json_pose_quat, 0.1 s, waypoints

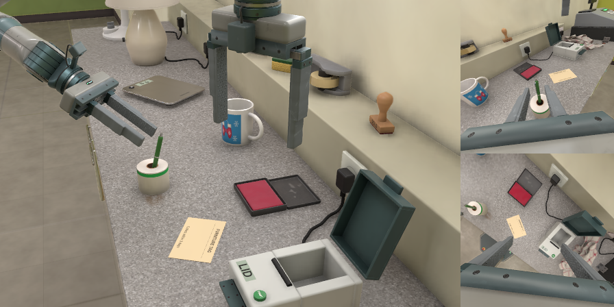R 471 -545 260, 0 0 -100, 0 -100 0, 128. L 527 -212 126, 27 -82 -50, -95 -31 0, 40. Camera -78 -963 575, 67 58 -46, 64 -76 -1
{"right": {"position": [0.471, -0.545, 0.260], "rotation": [0.001, -1.000, 0.000, 0.001], "gripper": 0.128}, "left": {"position": [0.527, -0.212, 0.126], "rotation": [0.293, 0.701, -0.509, 0.404], "gripper": 0.040}}

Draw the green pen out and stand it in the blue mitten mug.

{"right": {"rotation": [0.000, -1.000, 0.000, 0.000]}, "left": {"position": [0.526, -0.207, 0.129], "rotation": [0.294, 0.703, -0.506, 0.405]}}
